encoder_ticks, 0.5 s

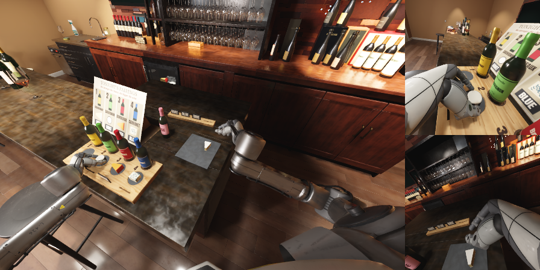R joints 11 44 -32 131 -9 -76 128, 603 -265 171, 67 46 -57, 56 -83 -1, 3, tips 16 36 134, 17 65 136, 7 47 80, -11 44 71. L joints 22 49 -42 100 1 -48 125, 713 308 47, 51 -49 -70, -70 -72 -1, 26, tips 14 -21 134, 17 -80 136, 7 -46 79, -11 -44 70. Torso joints 932. Base. Head -18 44. Camera 133 -26 635, 68 -23 -69, -31 -95 0
2174,2549,1688,3541,1948,1184,3506,3,16,36,134,17,65,136,7,47,80,-11,44,71,2300,2609,1565,3185,2062,1497,3470,26,14,-21,134,17,-80,136,7,-46,79,-11,-44,70,932,0,0,2048,1839,2545

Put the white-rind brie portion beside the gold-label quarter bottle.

2172,2551,1688,3541,1946,1190,3506,10,15,31,134,16,70,136,7,47,80,-11,44,70,2304,2633,1558,3208,2073,1489,3482,30,13,-19,134,17,-83,136,7,-47,80,-11,-44,72,931,0,0,2048,1840,2545
